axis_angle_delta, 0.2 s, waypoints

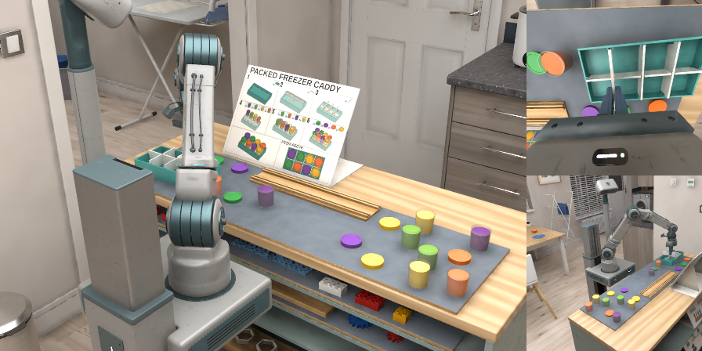R 432 375 98, 0 -1 -100, -7 100 -1, 3. Base. Camera -840 -948 910, 69 57 -44, 63 -78 -2

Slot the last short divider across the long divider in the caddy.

position: -0.1 0.0 -0.5; gripper: 0.0
base: 0.0 0.0 0.0
